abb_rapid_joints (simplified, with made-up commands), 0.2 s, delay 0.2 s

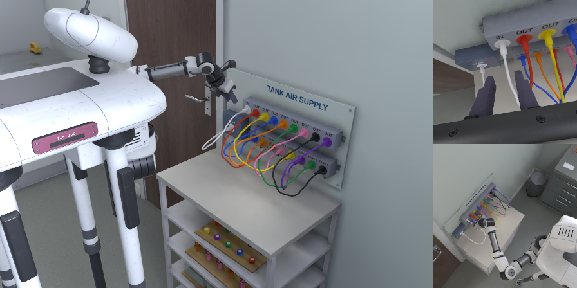R joints -78 108 71 111 -89 -71 -41, 775 140 336, 62 2 -79, 3 -100 -1, 30. Torso joints 655. Base. Camera -256 -932 924, 59 66 -47, 75 -66 0
MoveAbsJ [-78.5,107.6,71.2,111.4,-88.8,-71.0,-41.5], v10, fine, tool0;
g_MoveTo 30.0;
Set_torso [654.7];
Set_base [0.0,0.0,0.0];

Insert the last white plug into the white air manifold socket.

MoveAbsJ [-86.4,108.0,62.0,118.2,-94.8,-75.8,-41.6], v200, fine, tool0;
Set_base [0.1,0.0,0.0];
